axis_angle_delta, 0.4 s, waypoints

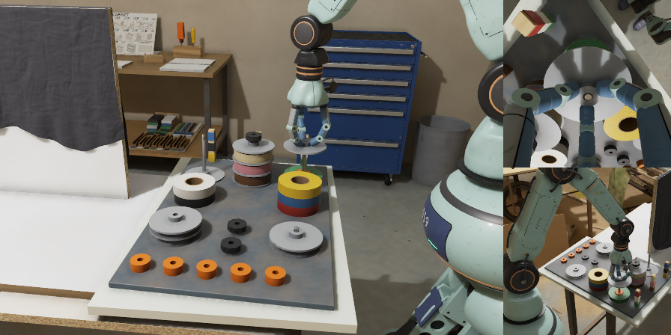R 351 -178 182, 0 0 -100, -27 96 0, 22, tips 0 -18 146, 17 10 146, -17 9 146. Base. Camera 411 840 554, 6 -91 -41, -100 -7 2

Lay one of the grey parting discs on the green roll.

position: 0.0 0.0 -1.5; gripper: 0.7; thumb: 0.0 1.0 -0.4; index: -1.3 -0.7 -0.6; middle: 1.2 -0.7 -0.7
